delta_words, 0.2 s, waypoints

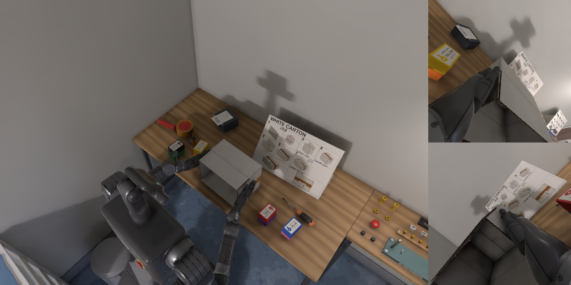R 54 1351 788, -37 -5 93, 92 -13 36, 31, tips 56 104 74, 26 144 96, 4 155 100, -18 146 96, -40 122 86. L -57 1321 900, 92 7 -39, -37 -17 -91, 33, tips 56 -104 74, 26 -147 93, 4 -157 98, -17 -147 94, -40 -123 85. Base. Camera 2273, -3 78 62, 100 3 0

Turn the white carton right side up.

R right 4 up 41 away 2 tipnear 9 ccw 2 tipleft 8 close 1t500500500i501501499m500499500r500498502l500501498 L right 14 up 39 near 5 tipnear 9 ccw 1 tipleft 8 close 4t500500500i500504505m500504505r500503504 B500500500
